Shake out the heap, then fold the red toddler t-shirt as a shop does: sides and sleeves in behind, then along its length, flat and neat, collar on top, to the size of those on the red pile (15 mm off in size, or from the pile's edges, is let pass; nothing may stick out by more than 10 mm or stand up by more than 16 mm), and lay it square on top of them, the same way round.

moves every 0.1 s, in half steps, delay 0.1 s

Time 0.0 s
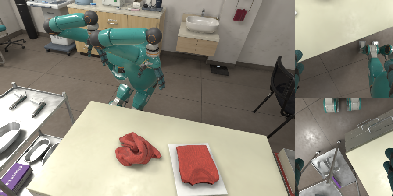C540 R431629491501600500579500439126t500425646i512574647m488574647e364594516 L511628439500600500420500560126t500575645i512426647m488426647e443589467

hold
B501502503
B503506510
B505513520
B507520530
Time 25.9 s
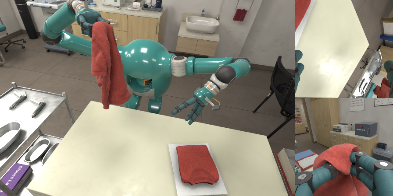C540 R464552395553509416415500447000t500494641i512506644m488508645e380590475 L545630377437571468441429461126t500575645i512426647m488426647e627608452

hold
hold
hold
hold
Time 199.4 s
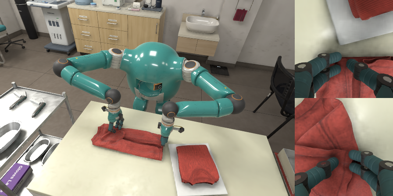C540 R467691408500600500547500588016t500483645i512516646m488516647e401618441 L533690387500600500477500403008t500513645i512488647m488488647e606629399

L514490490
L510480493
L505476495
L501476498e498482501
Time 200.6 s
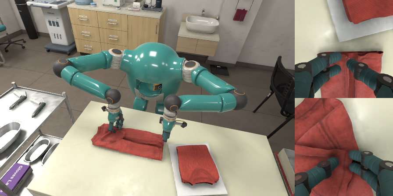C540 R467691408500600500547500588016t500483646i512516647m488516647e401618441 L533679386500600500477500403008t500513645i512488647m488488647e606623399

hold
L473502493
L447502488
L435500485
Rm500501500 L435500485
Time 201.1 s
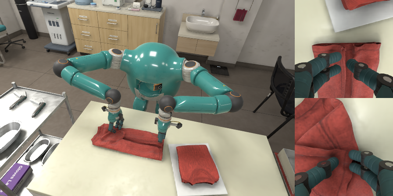C540 R467691408500600500547500588016t500483646i512516647m488516647e401618441 L526680384500600500477500403008t500513645i512488647m488488647e601624397

L438500486
Ri500502501 L438500488502500499500
R500506500 L437500489
L437500491
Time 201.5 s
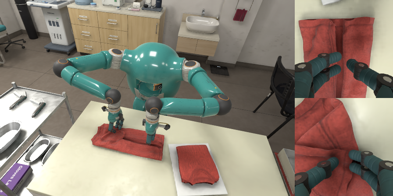C540 R467691408500600500547500588016t500483646i512516647m488516646e401618441 L512680382501600501477501403008t500513645i512488647m488488647e586626393

L435502491
L433504490
L431508491
L431510492
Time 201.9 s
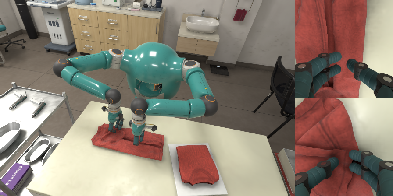C540 R467691408500600500547500588016t500483646i512516647m488516646e401618441 L497680379501600501477501403008t500513645i512488647m488488647e572626391

L440516494
L451522495
L466536499
L480548502
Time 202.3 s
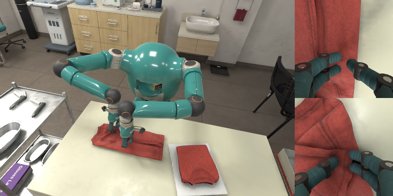C540 R467691408500600500547500588016t500483646i512516647m488516646e401618440 L485684378501600500477500403008t500513645i512488647m488488647e558628392

Rm500500501 L492536500
Rt500498500
L499500498
Ri500501500
L502500499
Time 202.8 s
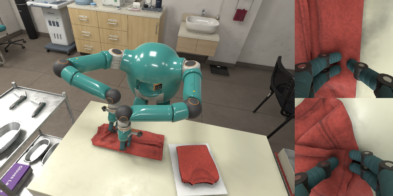C540 R467691408500600500547500588016t500483645i512516647m488516647e401618441 L483690378501600500477500403008t500513645i512488647m488488647e556632392

L513502496
L527506492e528494496
Rt500499501 L533504491
Rm500501500 L535500492
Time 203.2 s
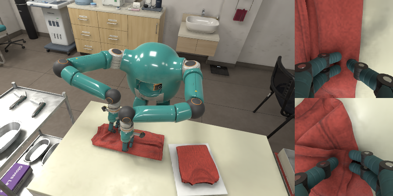C540 R467691408500600500547500588016t500483645i512516646m488516647e401618441 L487691377500600500477500403008t500513645i512488647m488488647e559631392

L535502492
R500508500i500502501 L535502490
L533500491
Rm500501501 L533500493
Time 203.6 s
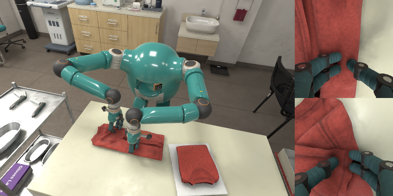C540 R467691408500600500547500588016t500483645i512516646m488516646e401618441 L495691376500600500477500403008t500513645i512488647m488488647e566631391

Rt500499501 L535500492
L535500492
L533500493
R500506500 L533502493
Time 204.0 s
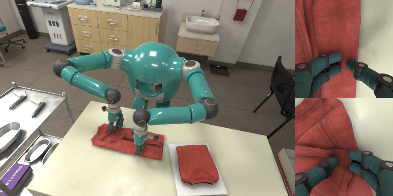C540 R467691408500600500547500588016t500483646i512516646m488516647e401618441 L502691374500600500477500403008t500513645i512488647m488488647e574631391

L533502491
L533500491
L533500493
Rt500499500 L535500492
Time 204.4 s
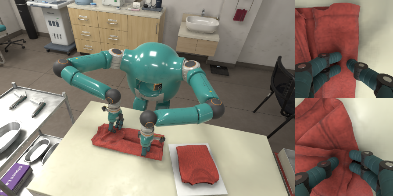C540 R467691408500600500547500588016t500483646i512516647m488516647e401618441 L510691373500600500477500403008t500513645i512488647m488488647e580631391

Rm500501500 L535500492
Ri500501501 L533500493
L533500493
L533500491
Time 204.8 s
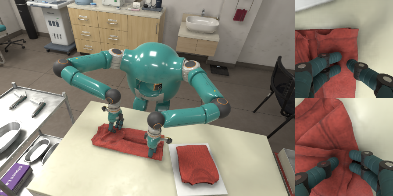C540 R467691408500600500547500588016t500483645i512516647m488516647e401618441 L517691371500600500477500403008t500513645i512488647m488488647e587630392

L533502493
L531502493
L519500495
L508500498
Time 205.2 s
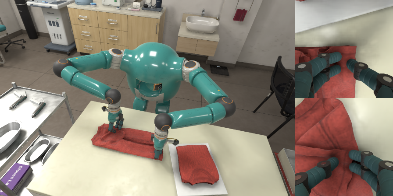C540 R467691408500600500547500588016t500483645i512516647m488516646e401618441 L524691370500600500477500403008t500513645i512488647m488488647e594630394

hold
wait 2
L498504499
L498508499
Rt500499501 L500510500
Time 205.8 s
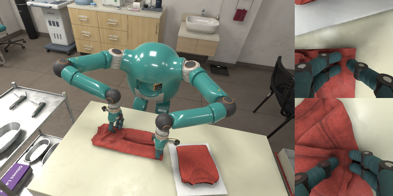C540 R467691408500600500547500588016t500483645i512516647m488516646e401618441 L525691370500600500477500403008t500513645i512488647m488488647e594630394

L500510500
L500510500
L500510500
Ri500502500
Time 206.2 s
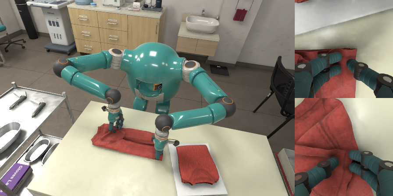C540 R467691408500600500547500588016t500483646i512516647m488516646e401618441 L525692370500600500477500403007t500513645i512489646m488489646e594631394

R499508498t500499500
Lm500499501
hold
Li500498501m500498501
hold
R499498498t500499500
R499478498t500504498i500497499m500497499
R502462493t500509497i500493498m500493498
R508464483500494500500t500515494i500489496m500488496 Lm500498501
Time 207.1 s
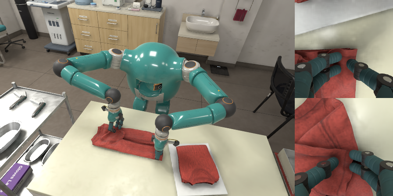C540 R467689408500600500547500588015t500484645i512516646m488516646e401617441 L525692370501600500477501403007t500513645i512488646m488488646e594631394

R517476470500488500500t500513495i500490496m500490496
R525486456501484502500t500495503i500502502m500503502
R532490443502484501500t500494504i500504503m500504503 Lt500501500i500498502
R533494439502486499500t500492504i500505503m500505503
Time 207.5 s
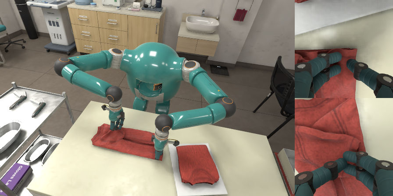C540 R470683402500600500540500592000t500495641i512507643m488507644e405615437 L525692370501600500477500403007t500513645i512488646m488488646e594631394

R531498439500486500500t500496502
R528502438498486501500
R528508438498488501500 Lm500498501
R525514443499490498500 Li500497501
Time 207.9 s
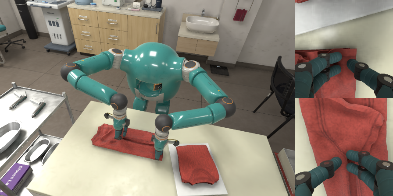C540 R477682388499600501530499595007t500487645i512512646m488512647e415617429 L525692370501600500477501403008t500513645i512489647m488488646e594631394

R520520455499490498500 Lt500499500
R513532473498492501500
R507544488 Lm500497501
R503532495e505510496 L500510500
